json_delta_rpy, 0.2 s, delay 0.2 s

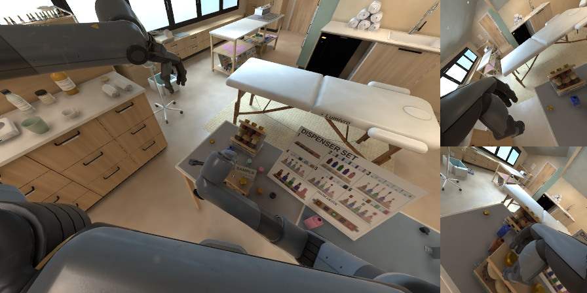R 428 47 1028, 1 0 -100, 97 -23 1, 40, tips 17 18 124, 26 75 125, 6 75 125, -13 40 66. L 580 253 1293, 0 0 -100, -97 24 0, 41, tips 17 -18 123, 26 -75 124, 6 -75 124, -13 -40 67. Base. Camera 124 14 1575, 60 10 -79, 17 -99 0

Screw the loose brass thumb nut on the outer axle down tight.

{"right": {"position": {"x": -0.9, "y": -0.4, "z": -0.5}, "rotation": {"roll": 0.2, "pitch": -0.1, "yaw": 22.5}}}
